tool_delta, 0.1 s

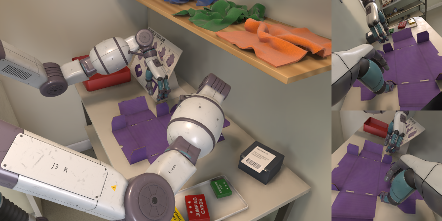R 62 651 838, -18 98 -3, -23 -1 97, 40, tips 22 28 153, 29 85 154, 6 91 154. L -54 649 1053, -9 99 -10, -70 1 71, 41, tips 22 -27 154, 30 -89 155, 6 -88 155. Base. Camera 779, -1 58 82, 100 1 0

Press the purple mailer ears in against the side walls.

R492504501503503491495t500503500i500500500m500495500 L492495500498503510498t500499500i500502500m500501500 B500500500
